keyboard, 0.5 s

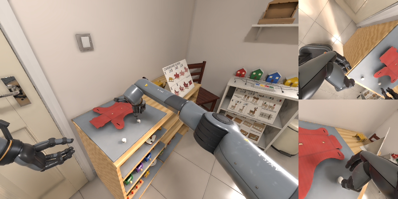R -69 447 559, -1 100 1, 22 -1 98, 36, tips 17 21 123, 26 73 124, 6 73 124, -13 40 67. L -307 381 279, 73 27 63, 20 -96 18, 29, tips 16 -24 124, 26 -70 125, 6 -69 125, -13 -40 67. Base. Head 4 32. Camera 518, 0 52 85, 100 0 0

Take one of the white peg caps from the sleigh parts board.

R> a1 f25 s6
